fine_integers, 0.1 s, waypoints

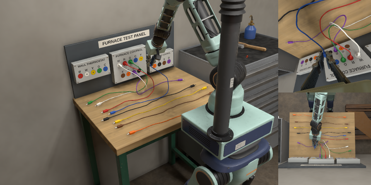R 631 -35 166, 57 -9 -82, 16 99 0, 11. Base. Camera -622 742 785, 77 -42 -48, -51 -86 -6
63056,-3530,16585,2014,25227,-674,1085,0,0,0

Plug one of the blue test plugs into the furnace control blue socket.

67406,-1187,16603,40,25323,30,17,21,30,-6
